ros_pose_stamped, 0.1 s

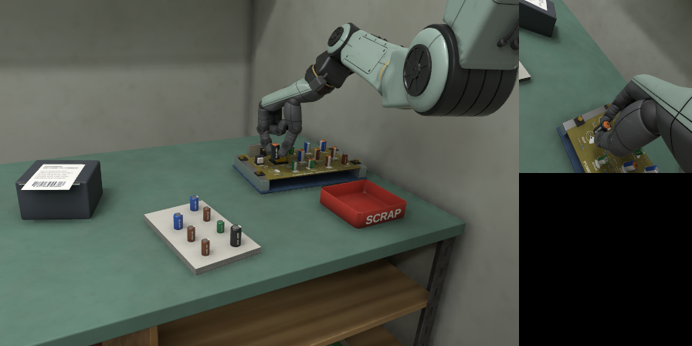R 679 -20 867, 4 2 -100, 82 57 4, 3, tips 20 41 148, 21 73 150, 8 53 87, -13 48 77. Camera -141 365 1177, 85 -36 -38, -37 -93 5
pose: {position: {x: 0.6794, y: -0.0201, z: 0.8671}, orientation: {x: 0.464, y: 0.885, z: 0.020, w: 0.011}}
gripper: {position: 0.0029}
thumb: {thumb_x: 0.0196, thumb_y: 0.0407, thumb_z: 0.1481}
index: {index_x: 0.0213, index_y: 0.0727, index_z: 0.1499}
middle: {middle_x: 0.0081, middle_y: 0.0526, middle_z: 0.0868}
ring: {ring_x: -0.0135, ring_y: 0.0483, ring_z: 0.0770}

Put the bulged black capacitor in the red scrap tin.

pose: {position: {x: 0.6504, y: -0.0350, z: 0.8910}, orientation: {x: 0.484, y: 0.875, z: 0.019, w: 0.011}}
gripper: {position: 0.0000}
thumb: {thumb_x: 0.0212, thumb_y: 0.0528, thumb_z: 0.1447}
index: {index_x: 0.0233, index_y: 0.0617, index_z: 0.1469}
middle: {middle_x: 0.0081, middle_y: 0.0526, middle_z: 0.0828}
ring: {ring_x: -0.0135, ring_y: 0.0483, ring_z: 0.0740}
